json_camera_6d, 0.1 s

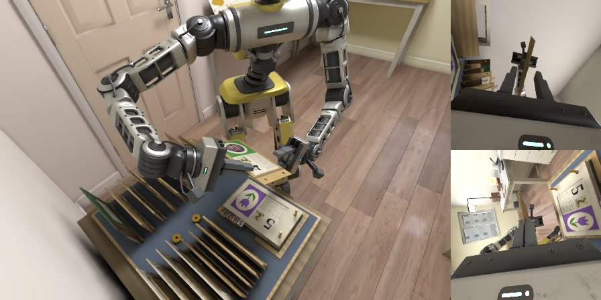R 50 44 545, 92 13 37, -29 86 42, 2. L 135 30 636, -69 13 -71, 28 -86 -42, 36. Base. Camera 642, -7 -70 -71
{"right": {"position": [0.050, 0.044, 0.545], "rotation": [0.267, 0.494, -0.828, -0.287, 0.861, 0.421], "gripper": 0.002}, "left": {"position": [0.135, 0.030, 0.636], "rotation": [0.670, 0.492, -0.556, 0.280, -0.861, -0.424], "gripper": 0.036}, "base": [0.000, 0.000, 0.000]}

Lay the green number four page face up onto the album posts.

{"right": {"position": [0.050, 0.044, 0.545], "rotation": [0.266, 0.493, -0.828, -0.287, 0.861, 0.421], "gripper": 0.000}, "left": {"position": [0.123, 0.031, 0.622], "rotation": [0.670, 0.492, -0.555, 0.280, -0.861, -0.425], "gripper": 0.036}, "base": [0.000, 0.000, 0.000]}
